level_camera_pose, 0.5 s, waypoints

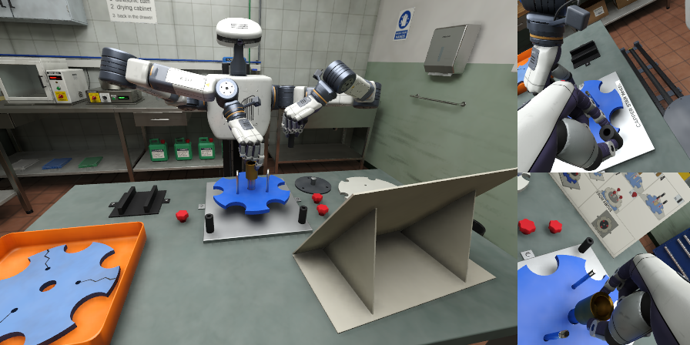R -13 286 652, 1 100 -2, 64 -2 -77, 19, tips 15 22 124, 15 68 125, 6 45 63, -10 42 56, -22 41 51. L 119 221 766, -5 97 25, 98 0 21, 7, tips 15 -31 124, 15 -61 125, 7 -45 63, -10 -43 56, -22 -42 51. Base. Camera 420, 1 44 90, 100 -3 0
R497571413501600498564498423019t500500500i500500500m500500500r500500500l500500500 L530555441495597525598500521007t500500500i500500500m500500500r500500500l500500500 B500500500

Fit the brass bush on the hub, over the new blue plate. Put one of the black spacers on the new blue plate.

R497581413501600498564498423004t501517496i503484496 L530555442495597525598500521000t502484494i503516494l501501501
